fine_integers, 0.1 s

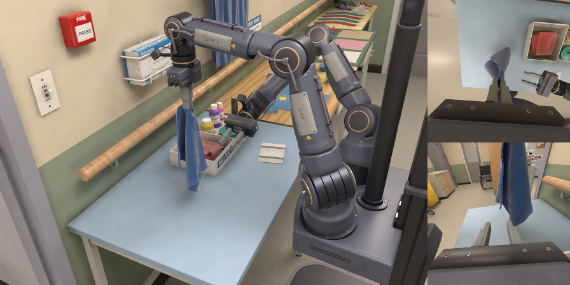R 446 59 181, 3 95 -31, 100 -3 0, 34. L 493 201 377, 0 0 -100, 9 -100 0, 4. Base. Camera -128 1002 830, 48 -72 -50, -84 -53 -4
44638,5911,18051,-14609,-14172,-10632,3433,49333,20106,37713,31341,1383,-35,407,0,0,0

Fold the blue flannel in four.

44631,5907,18054,-14609,-14172,-10633,3433,49328,20099,37717,31335,1432,-36,0,-3,3,0
